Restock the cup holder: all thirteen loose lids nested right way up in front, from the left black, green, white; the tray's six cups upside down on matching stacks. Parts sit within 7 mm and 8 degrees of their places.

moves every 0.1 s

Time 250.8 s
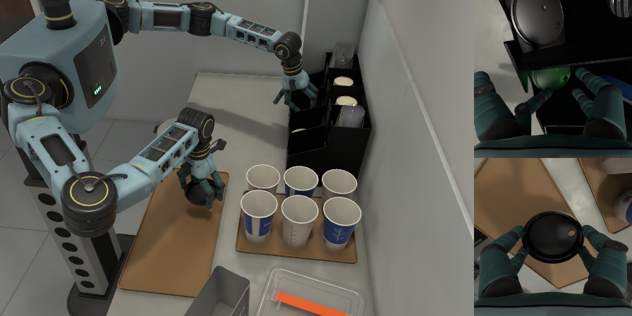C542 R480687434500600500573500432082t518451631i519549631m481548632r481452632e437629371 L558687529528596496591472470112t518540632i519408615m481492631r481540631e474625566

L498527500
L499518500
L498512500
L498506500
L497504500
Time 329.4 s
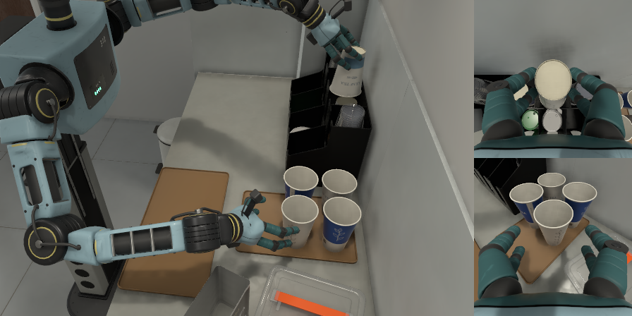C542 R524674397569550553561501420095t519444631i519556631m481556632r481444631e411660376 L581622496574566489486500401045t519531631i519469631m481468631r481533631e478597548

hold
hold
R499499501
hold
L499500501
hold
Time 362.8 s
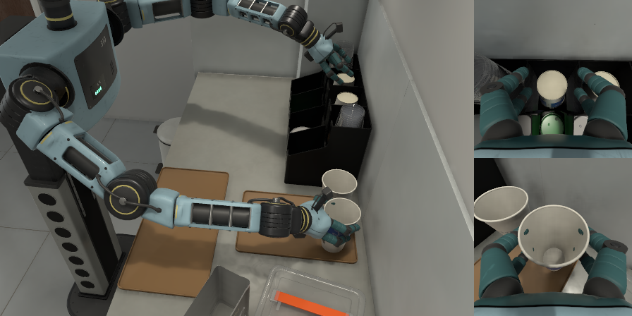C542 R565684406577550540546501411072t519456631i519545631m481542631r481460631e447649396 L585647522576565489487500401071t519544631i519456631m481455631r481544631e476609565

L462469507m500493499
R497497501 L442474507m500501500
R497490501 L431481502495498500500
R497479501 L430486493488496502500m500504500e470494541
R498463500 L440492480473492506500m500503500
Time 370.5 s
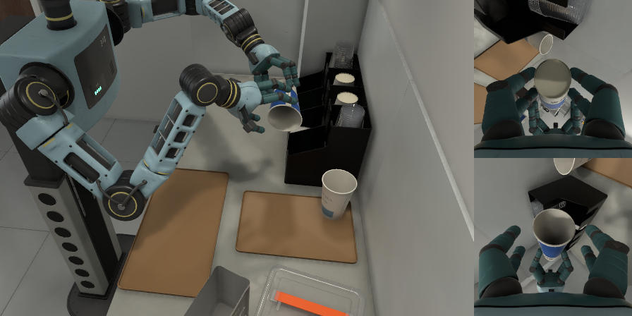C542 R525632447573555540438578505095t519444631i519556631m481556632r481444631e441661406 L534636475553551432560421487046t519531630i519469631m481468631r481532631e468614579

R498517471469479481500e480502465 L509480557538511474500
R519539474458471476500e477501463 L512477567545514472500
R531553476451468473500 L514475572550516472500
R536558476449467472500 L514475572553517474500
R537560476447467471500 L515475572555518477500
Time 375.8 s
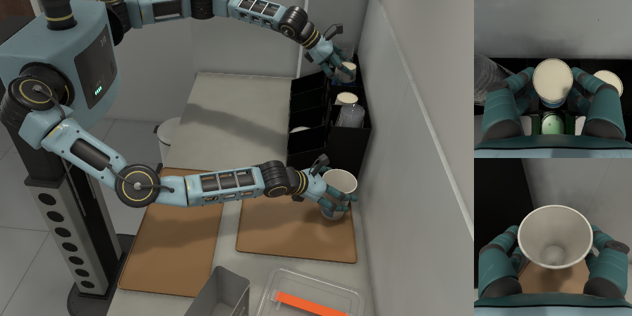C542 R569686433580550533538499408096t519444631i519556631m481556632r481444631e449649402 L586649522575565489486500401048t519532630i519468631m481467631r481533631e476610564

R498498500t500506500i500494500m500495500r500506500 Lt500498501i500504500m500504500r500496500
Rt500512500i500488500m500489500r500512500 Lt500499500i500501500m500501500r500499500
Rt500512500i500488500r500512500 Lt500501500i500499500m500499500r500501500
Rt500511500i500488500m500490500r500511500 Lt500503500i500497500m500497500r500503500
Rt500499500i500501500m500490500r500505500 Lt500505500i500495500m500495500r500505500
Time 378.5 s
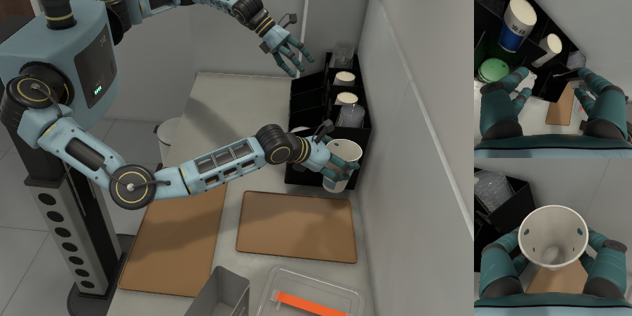C542 R567660434580550533536503407071t519457631i519544631m481542632r481461631e450644396 L549637508568562461514437424072t519544631i519456631m481456631r481544631e461609587

R470460516537521518500 L470499448447486531500
R464469518544526522500 L471499449449487533500e505513495
R461475520548529524500r500503500 L474499454455489533500
R459478521549530526500 L478498461462491529500
R458479522549531526500e492524518 L484498473475495520500
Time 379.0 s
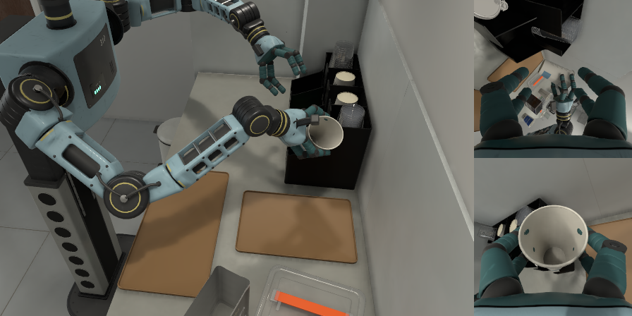C542 R552646442577553536491565425070t519457631i519544631m481542632r481461631e446649396 L538637487552552432559421485072t519544631i519456631m481456631r481544631e463614586

R458479523549531527500e493524523 L490499485486498511500
R458480523549532527500e494523528
R458480522547531527500e494520531
R462483519542528525500 L498499499
R468486516535524522500
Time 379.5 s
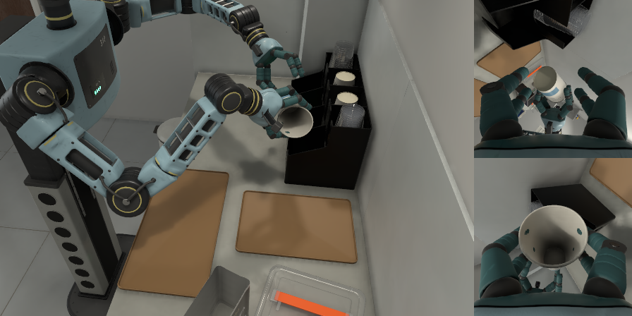C542 R538639451574555539447583484070t519457631i519544631m481542632r481461631e443658406 L537636485550549429564424491072t519544631i519456631m481456631r481544631e463615585

R479491510524516515500
hold
R495498502
hold
hold
hold
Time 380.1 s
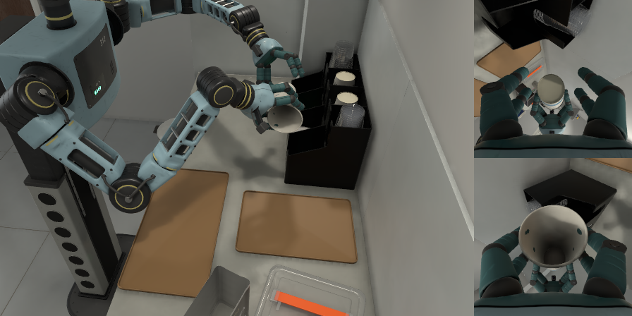C542 R533637453572556541436577509070t519457631i519544631m481542632r481461631e442660411 L537636485550549428564424491072t519544631i519456631m481456631r481544631e463615585

L495500489500498500500
L492500479500497500500
L491501473
L492500473
L494500476
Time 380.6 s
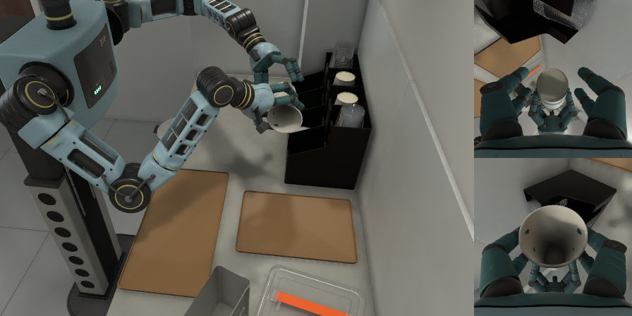C542 R533637453572556541436576509070t519457631i519544631m481542632r481461631e442660411 L535637478551549430564424493072t519544631i519456631m481456631r481544631e466615581

L495500479e511498485
L496499485
hold
L498499497
hold
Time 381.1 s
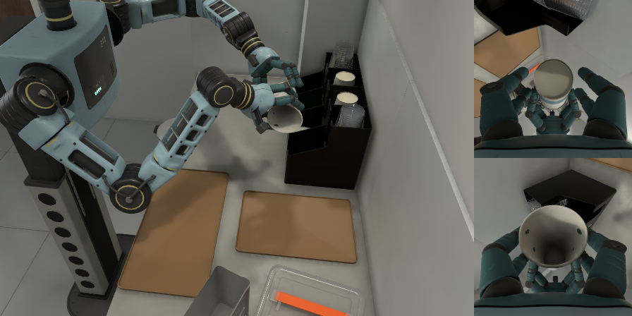C542 R533637453572556541436576509070t519457631i519544631m481542632r481461631e443661411 L534637472551549430564424493072t519544631i519456631m481456631r481544631e469615578

hold
Lt499488500i500511500m500512500r500488500
hold
Lt500488500i500511500m500512500r500488500
Lt500499500i500501500m500502500r500498500
Lt500498499i500503499m500504499r500496499
hold
Lt500496499i500505499m500506499r500494499
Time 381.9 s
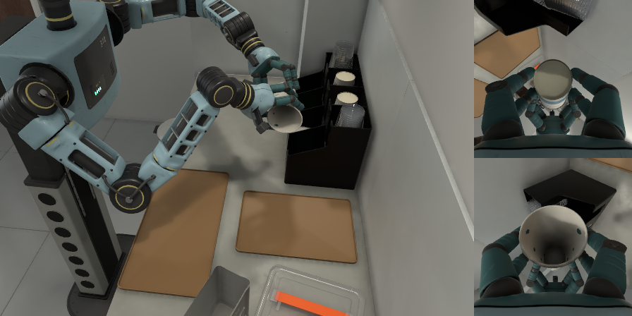C542 R533637453572556541436576509070t519457631i519543631m481542632r481461631e443661411 L534637472551549430564424493050t518532631i519467631m481466631r481534631e469615578

Lt500497500
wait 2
Ri500499500m500499500r500501500
Rt500499500i500501500m500501500r500499500
Rt500497500i500503500m500503500r500497500
Rt500495500i500505500m500505500r500495500
Rt500490500i500510500m500511500r500486500
Rt500489500i500511500m500512500r500484500
hold
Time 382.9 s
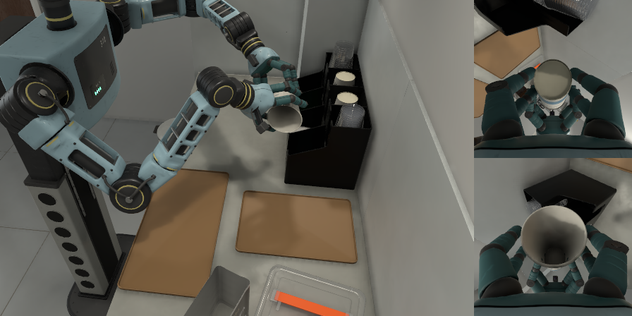C542 R533637453572556541436576509088t519448631i519552631m481551632r481450632e443661411 L534637472551549430564424493047t518531631i519468631m481467631r481533631e469615578

hold
hold
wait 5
R493495497
R482487491
R470479484 L500496504506501495500
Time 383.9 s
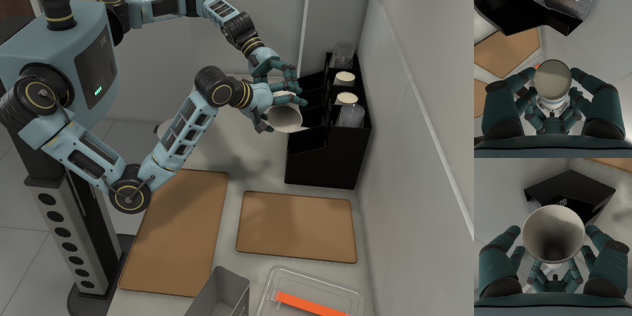C542 R531635453572556541436577509095t519444631i519556631m481555632r481444631e442661410 L534637473551549430564424493047t518531631i519468631m481467631r481533631e469615578

R459473477e494498479 L502491512517504487500
R451474472e489497468 L504485521530507478500
R445478468e483496456 L505480529540510472500
R441486466e476500457 L507478533547513471500
R439493465e470505462 L508476534551516472500
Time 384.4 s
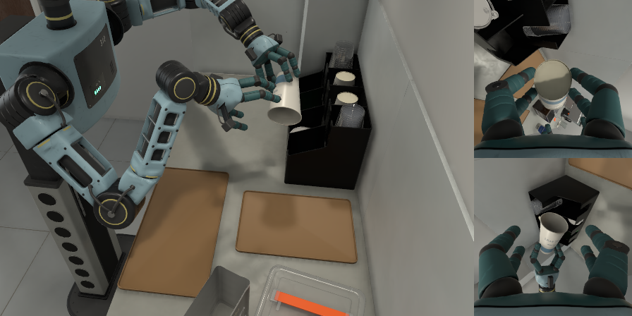C542 R512626442573555541437577509095t519444631i519556631m481555632r481444631e437661398 L536632481560558445539419457047t518531631i519468631m481467631r481533631e468607579

R442497467e465503462 L510477534553517475500
R450499472e467502467 L513479532554518478500
R463499480 L519480529553518482500
R478500489 L527482526549517485500
L540486521541514489500
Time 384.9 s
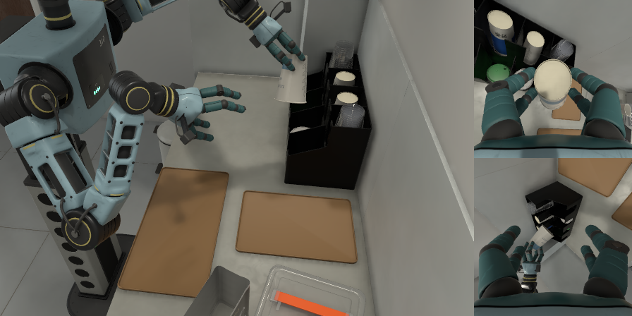C542 R494626431573555541437577509095t519444631i519556631m481555632r481444631e425662387 L543624494570567475501464407047t518531631i519468631m481467631r481533631e468596575

L556490514529510491500
L568495506519507493500
L575498500513505494500
L571500497511504494500
L562500496509503494500
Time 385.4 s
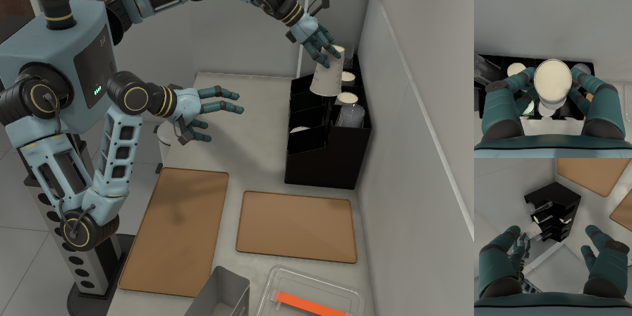C542 R494626431572556541436576509095t519444631i519556631m481555632r481444631e425662386 L570622497573567487488494401047t518531631i519468631m481467631r481533631e475595559

L545501497
L526500499
L511500500
hold
hold
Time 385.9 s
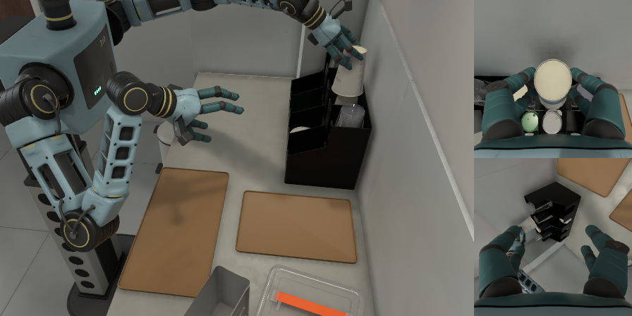C542 R494626431572556541436576509095t519444631i519556631m481555632r481444631e425662386 L581622496576565489486499401047t518531631i519468631m481467631r481533631e478597548

L499499500500500499500
hold
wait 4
L498500501
hold
R499500501
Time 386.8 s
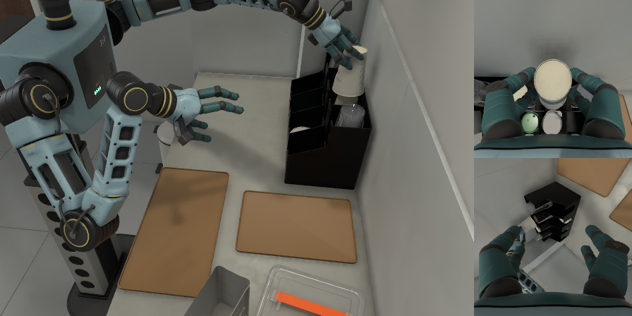C542 R494626431572556541436576509095t519444631i519556631m481555632r481444631e425662386 L582622496576564489486500401047t518531631i519468631m481467631r481533631e478597548

hold
hold
L497503502501500500500
L497508503
L497517503501500501500
L498526502
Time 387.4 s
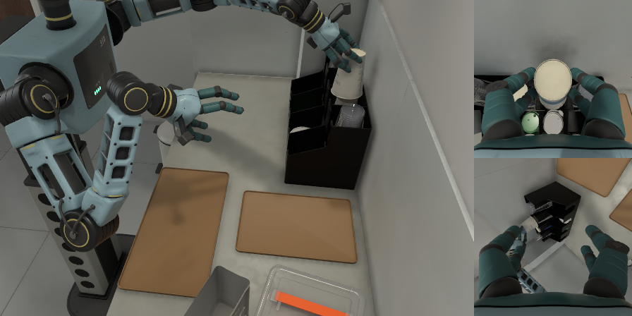C542 R494626431572556541436576509095t519444631i519556631m481555632r481444631e425662386 L581625497576564490486501401047t518531631i519468631m481467631r481533631e478597549

L498534501
L499539500
L501542500
R499499500 L502545500
L502541500
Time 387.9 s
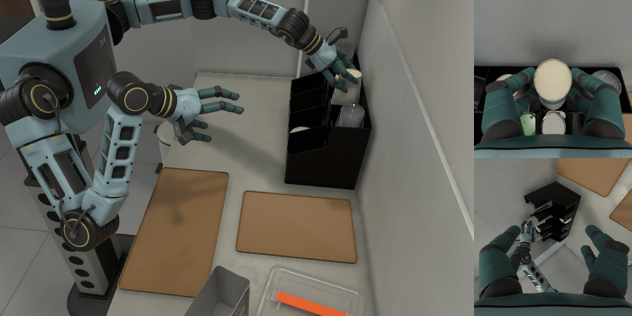C542 R494626431572556541436576509095t519444631i519556631m481555632r481444631e425662386 L582642497575565490486501401047t518531631i519468631m481467631r481533631e479604549

L501533500
L499521500
hold
hold
hold
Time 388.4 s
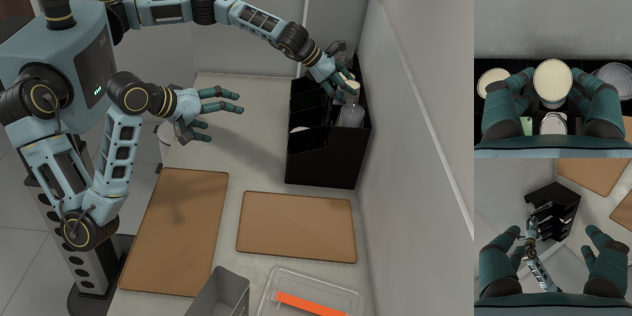C542 R494626431572556541436576509095t519444631i519556631m481555632r481444631e425662386 L582649497575565490486501401048t518532631i519468631m481467631r481533631e480608549

hold
Li500502500m500504500r500496500
Lt500499500i500501500m500501500r500499500
Lt500501500i500499500m500499500r500501500
Lt500503500i500497500m500497500r500503500
Lt500505500i500495500m500495500r500505500
Lt500512500i500489500m500490500r500510500
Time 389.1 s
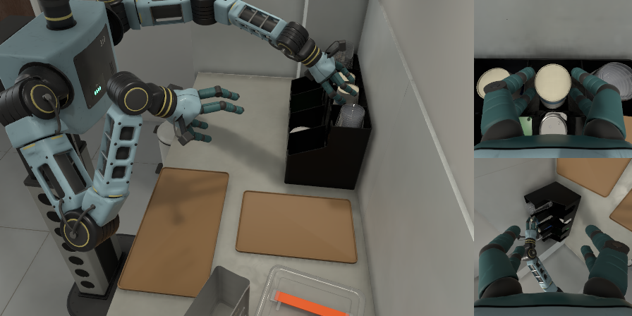C542 R494626431572556541436576509095t519444631i519556631m481555632r481444631e425662386 L582649497575565490486501401054t518535631i519465631m481464631r481536631e480608549

Lt500510500i500491500m500492500r500508500
Lt500506500
L499500502m500495500
Lm500494500
hold
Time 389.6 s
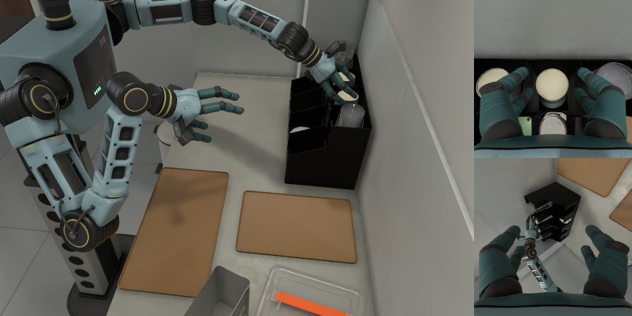C542 R494626431572556541436576509095t519444631i519556631m481555632r481444631e425662386 L582649496575565490486501401072t518544631i519456631m481460631r481544631e480608549

Lm500493500
Lm500492500
Lm500492500
L498498503m500492500
L494486503m500491499
L487474505499500499500
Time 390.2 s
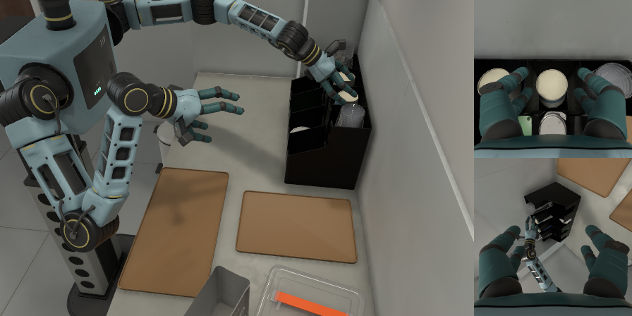C542 R494626431572556541436576509095t519444631i519556631m481555632r481444631e425662386 L582647496575565490486501401072t518544631i519456631m481457631r481544631e480607549

L469471507m500491499e492481530
R498499502 L451475508m500499500e487480542
L437481509m500504500e483481547
L430485510
L428487510
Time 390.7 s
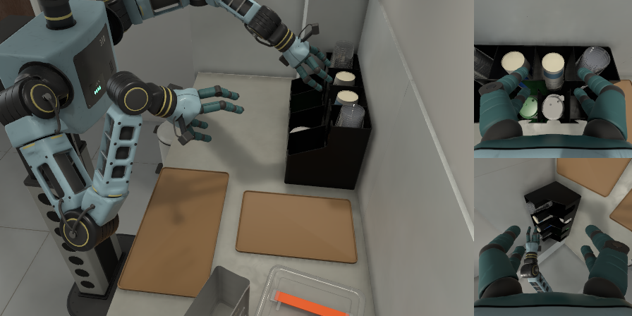C542 R494626431572556541436577509095t519444631i519556631m481555632r481444631e425662386 L561638500577563489486500401072t518544631i519456631m481454631r481544631e474600565

L428488510
L429487509
L430488509
L438489508e481493524
L449491507e484493518
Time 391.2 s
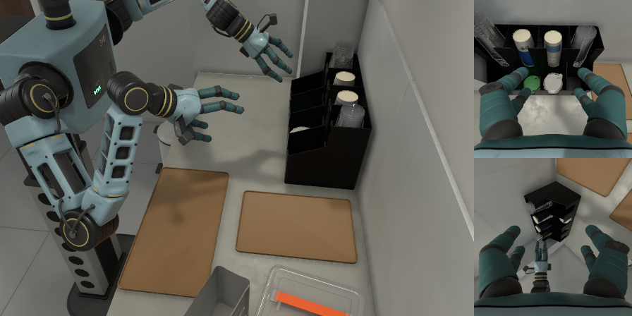C542 R494626431572556541436576509095t519444631i519556631m481555632r481444631e425662386 L535633503577563489486499401072t518544631i519456631m481455631r481544631e465597580

L466494504
hold
hold
hold
hold
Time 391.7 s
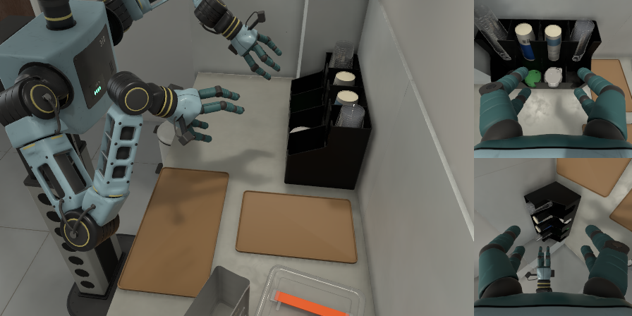C542 R494626431572556541436576509095t519444631i519556631m481555632r481444631e425662386 L529632504576564489486500401072t518544631i519456631m481455631r481544631e463596583

hold
hold
hold
hold
hold
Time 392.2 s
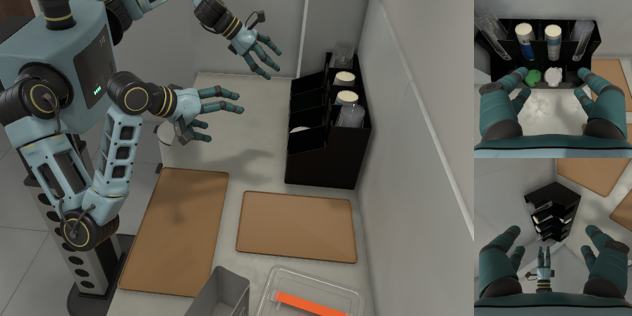C542 R494626431572556541436576509095t519444631i519556631m481555632r481444631e425662386 L529632504576564489486500401072t518544631i519456631m481455631r481544631e463596583

hold
hold
hold
hold
hold
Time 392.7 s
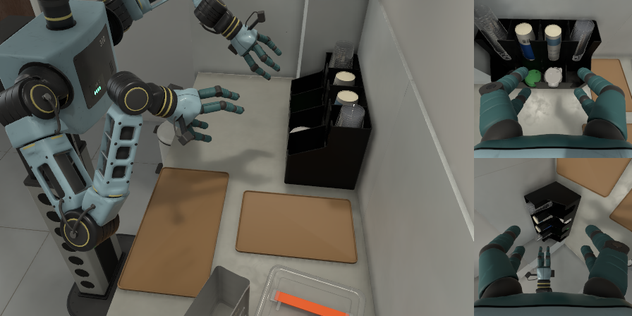C542 R494626431572556541436576509095t519444631i519556631m481555632r481444631e425662386 L529632504576564489486500401072t518544631i519456631m481455631r481544631e463596583

done
